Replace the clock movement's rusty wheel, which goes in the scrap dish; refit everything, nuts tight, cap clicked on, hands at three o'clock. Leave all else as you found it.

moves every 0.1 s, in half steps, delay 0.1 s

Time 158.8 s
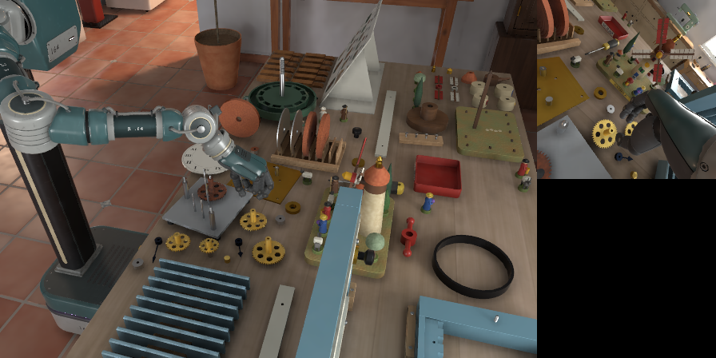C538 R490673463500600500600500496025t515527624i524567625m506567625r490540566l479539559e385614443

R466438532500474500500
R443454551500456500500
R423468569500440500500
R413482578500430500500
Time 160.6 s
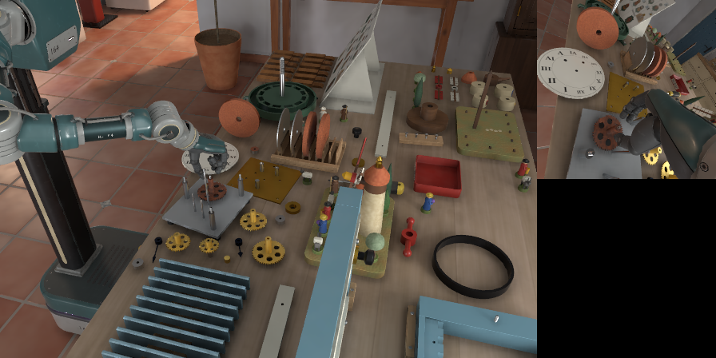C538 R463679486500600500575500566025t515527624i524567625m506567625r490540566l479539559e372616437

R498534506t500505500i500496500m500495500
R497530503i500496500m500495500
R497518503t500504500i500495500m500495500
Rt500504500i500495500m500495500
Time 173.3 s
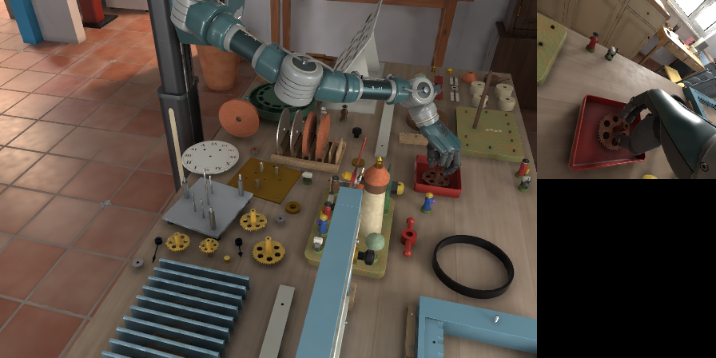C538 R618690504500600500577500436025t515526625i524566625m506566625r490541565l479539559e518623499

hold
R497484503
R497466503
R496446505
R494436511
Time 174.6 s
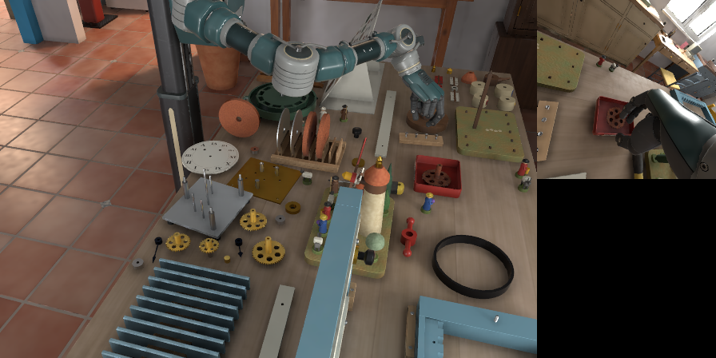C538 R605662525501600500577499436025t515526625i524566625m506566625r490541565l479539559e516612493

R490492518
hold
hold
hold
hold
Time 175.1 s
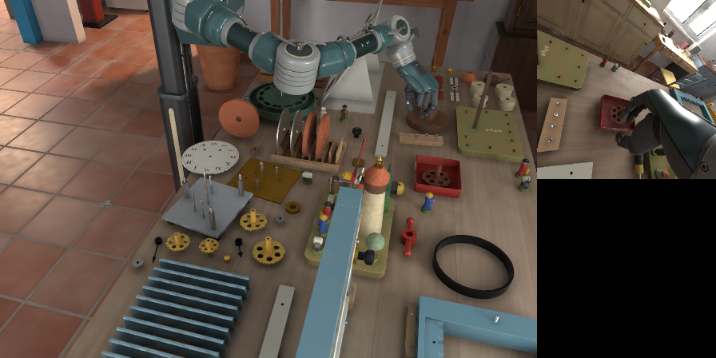C538 R603661528500600500577500436025t515526625i524566625m506566625r490541565l479539559e517612493

hold
hold
R499500504
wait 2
R499498502
hold
B496497500
B490493500
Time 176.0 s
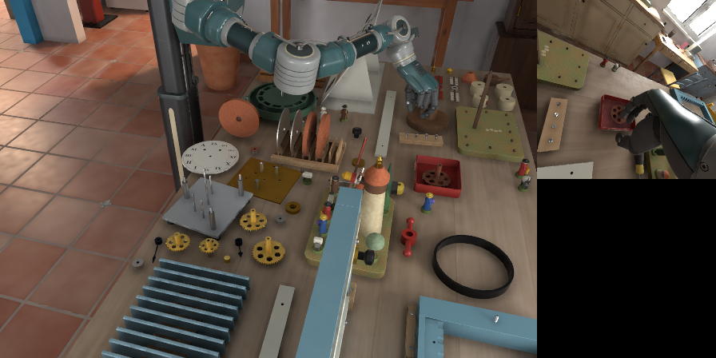C538 R603661528500600500577500436025t515526625i524566625m506566625r490541565l479539559e516612493

R496496502500500500500 B483487500
B476482500
B469478500
B463474500
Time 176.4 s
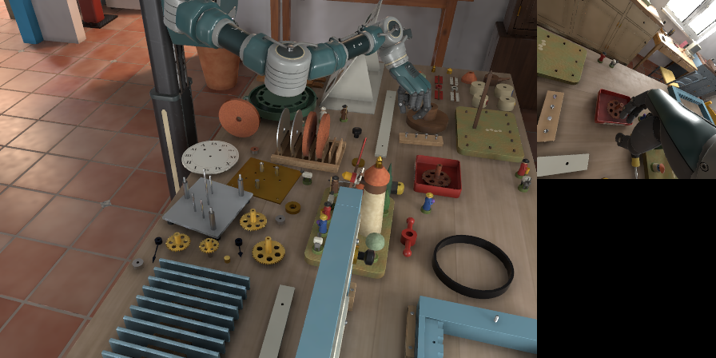C538 R594660525500600500577500436025t515526625i524566625m506566625r490541565l479539559e505612488

B458470500
B454466500
B450464500
B447462500
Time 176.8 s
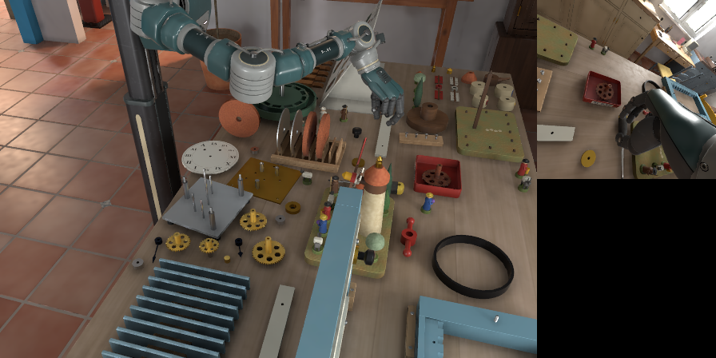C538 R572660516500600500577500436025t515526625i524566625m506566625r490541565l479539559e482612480

B445460500
B444459500
R499500502 B443459500
B444460500
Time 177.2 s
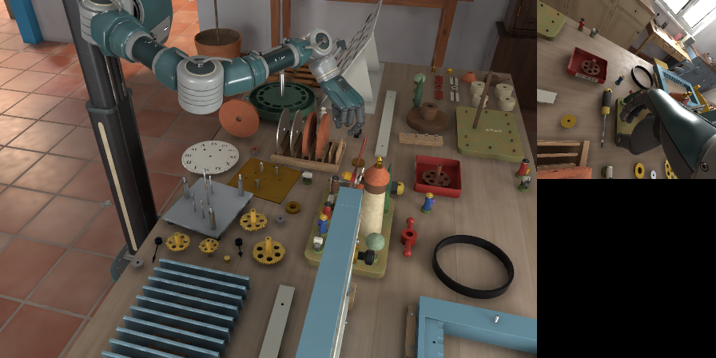C538 R544660505500600500577500436025t515526625i524566625m506566625r490541565l479539559e454612469

B445461500
B448462500
B451464500
B455467500
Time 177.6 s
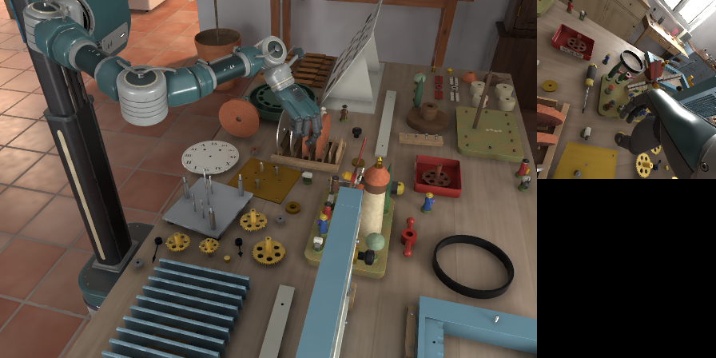C538 R517660495500600500577500436025t515526625i524566625m506566625r490541565l479539559e428612459

B459470500
B465474501
B471479501
B477484500
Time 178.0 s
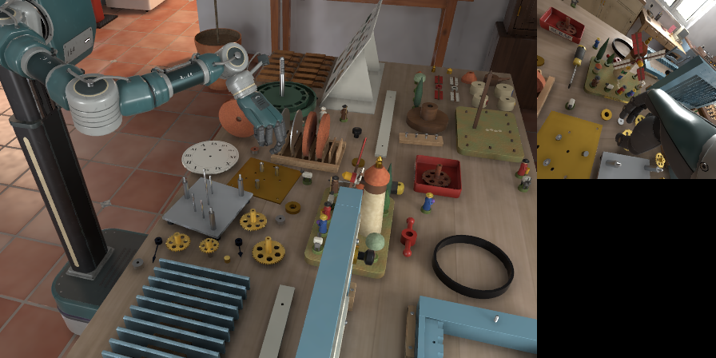C538 R497660488500600500577500436025t515526625i524566625m506566625r490541565l479539559e410612452

B484489499
B491493500
hold
hold
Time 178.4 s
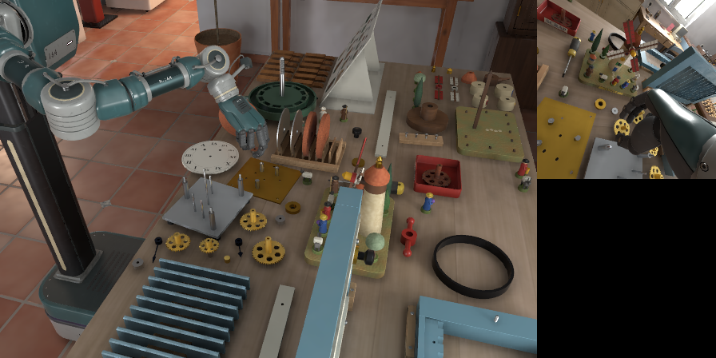C538 R490660485500600500577500436025t515526625i524566625m506566625r490541565l479539559e404612450

hold
hold
hold
hold
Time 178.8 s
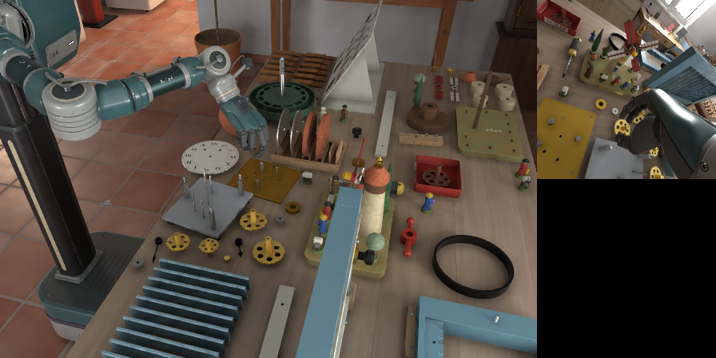C538 R491661485500600500577500436025t515526625i524566625m506566625r490541565l479539559e404612450

hold
hold
R500504487500496500500
R502508466500490500500
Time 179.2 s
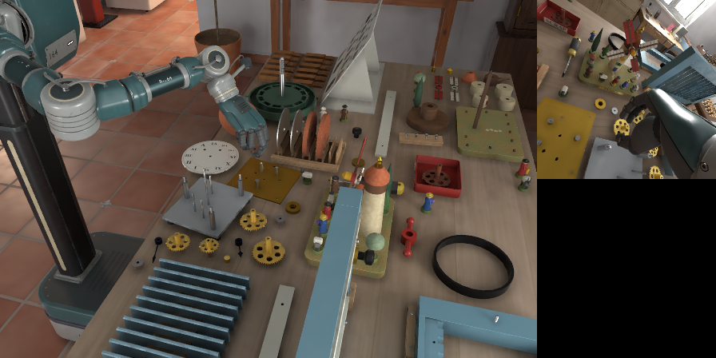C538 R491661485500600500577500436025t515526625i524566625m506566625r490541565l479539559e404612449

R504514439500482500500
R506520417500476500500
R507526400500470500500
R507528390501468498500e455500460
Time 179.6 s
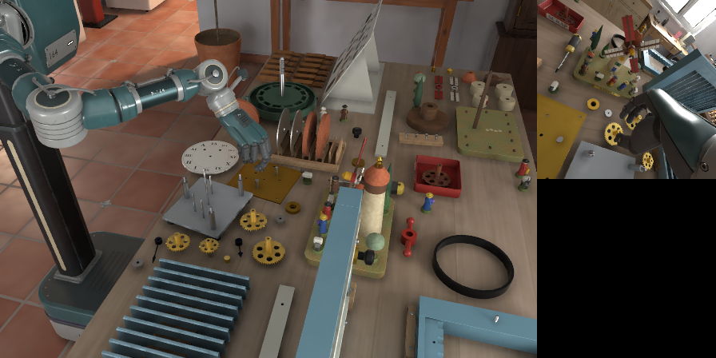C538 R492665470499600500586501448025t515526625i524566625m506566625r490541565l479539559e396613441

R507530387500468497500e460500467
R509528388500468497500e471506479
R508528395500468500500e485508490
R508528408498472499500
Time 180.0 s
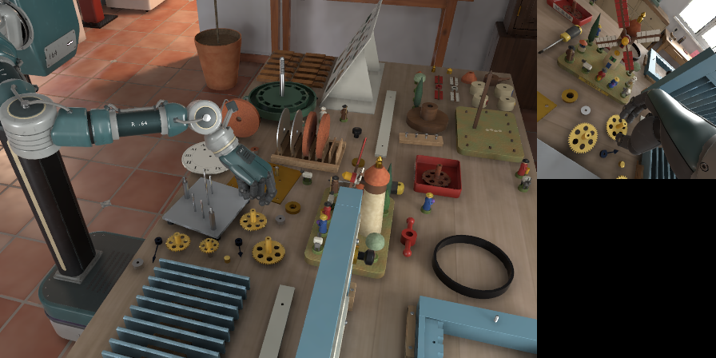C538 R494671445500600501596501471025t515526625i524566625m506566625r490541565l479539559e389613436

R503538440498482499500
R499546473498492499500
R499540494
R499528502
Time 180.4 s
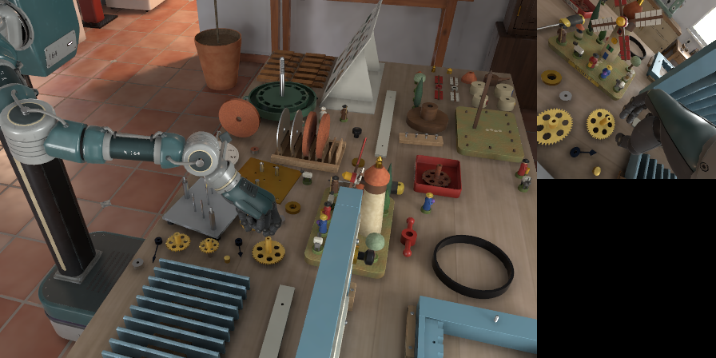C538 R495680433500600500598500482025t515526625i524566625m506566625r490541565l479539559e389618438

R499512504
R497504503
hold
hold
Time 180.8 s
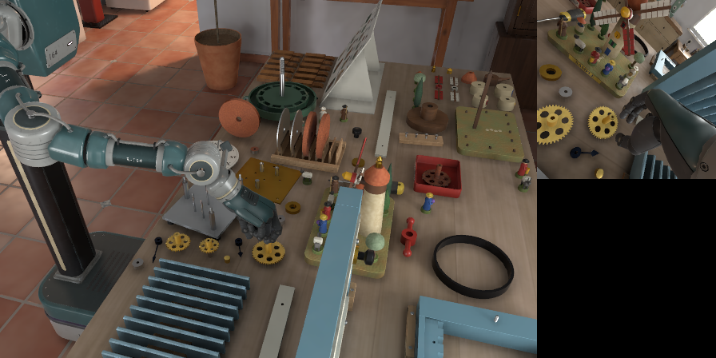C538 R496683433500600500598500482025t515526625i524566625m506566625r490541565l479539559e390619438

R501482511500498500500
R504472521
R503490518
R499516507
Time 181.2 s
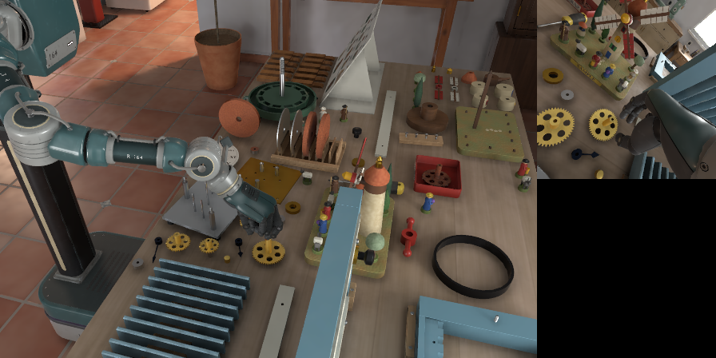C538 R496680436500600500598500482025t515526625i524566625m506566625r490541565l479539559e390618438

R499518502
hold
hold
hold
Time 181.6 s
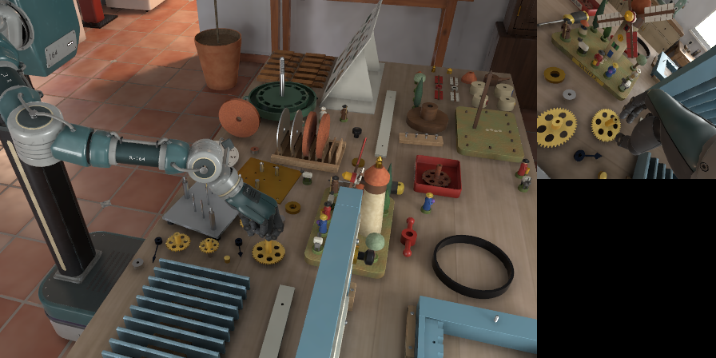C538 R497683436500600500598500482025t515526625i524566625m506566625r490541565l479539559e391619439

hold
R506504508500506500500
R514514511500514500500
R517524514500516500500
R515530510500516500500t500504500i500498500m500497500
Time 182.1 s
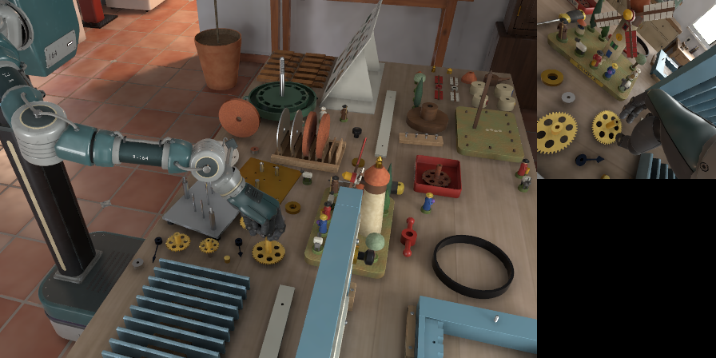C538 R499686437500600500597500475025t515526625i524566625m506566625r490541565l479539559e394620442

R509530508t500506500i500496500m500495500
R502524504498504499500i500495500m500495500
R497514503t500505500i500495500m500495500
Rt500505500i500495500m500495500
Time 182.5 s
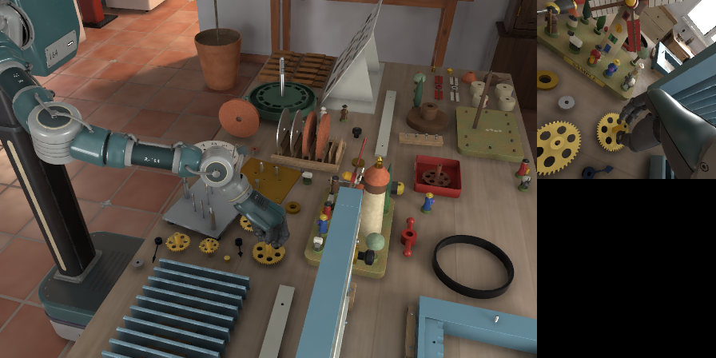C538 R501691438500600500595500470015t515532625i524562625m506561625r490541565l479539559e396623445

Rt500505500i500495500m500495500
Rt500500499i500495500m500495500
Ri500495500m500499499
Ri499494500m500500499
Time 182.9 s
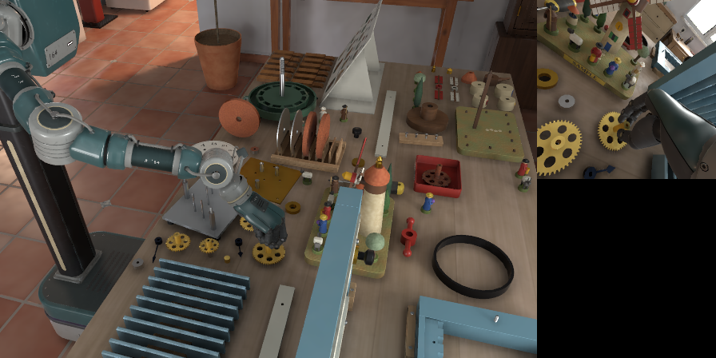C538 R501692438500600500595500470008t515533624i524556626m506557626r490541565l479539559e396623445

Rt500502500i499498500m500498499
Rt501507499i499499499m500496499
Rr500500497l500500497
Rt501508498i499498499
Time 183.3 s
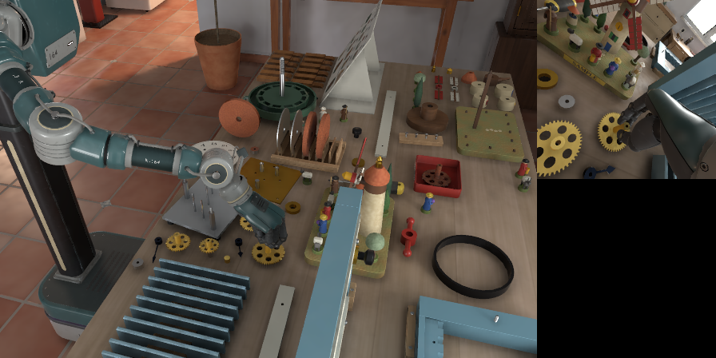C538 R501692438500600500595500470006t515534624i524555626m506556625r490541565l479539558e396623445

Rm500496499r500500497
Rr500500497l501501498
Ri500496498m500496498l501501498
R497494503r500500497l500501498
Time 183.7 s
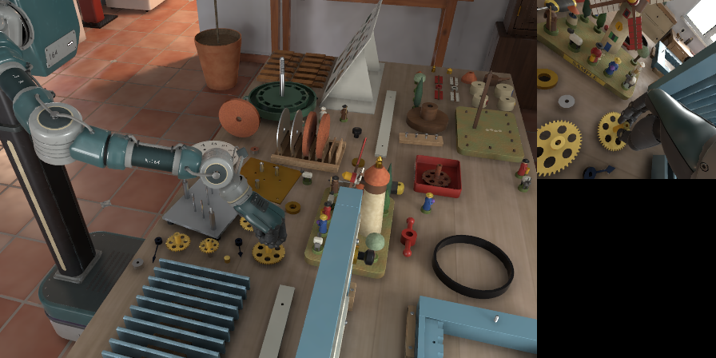C538 R501692438500600500595500470006t515535624i524555626m506555626r490541561l479540555e396623445

R497478503e505486497
R497458503t499507498i499498499r500501498l500500498
R496438505500498500500l500501498
R495428509500496500500r500501499
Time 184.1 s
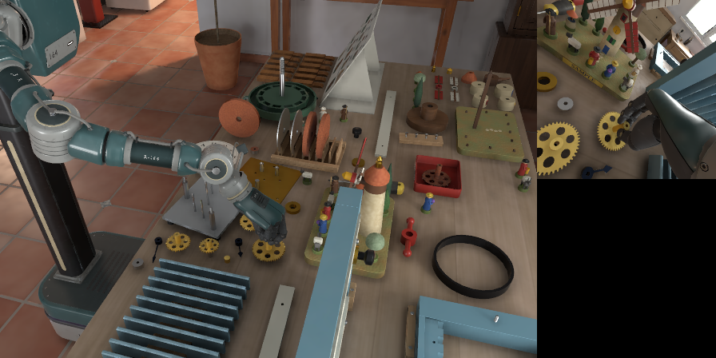C538 R501686438500600500595500470005t515535624i524554625m506556625r490541558l478541553e395619442

R490424515500494500500t500508497i499497499r500501499
R486426520500492500500t501509497i499496499m500495498r500501498l500500499
R481430526500488500500
R476436535502482501500e481470479
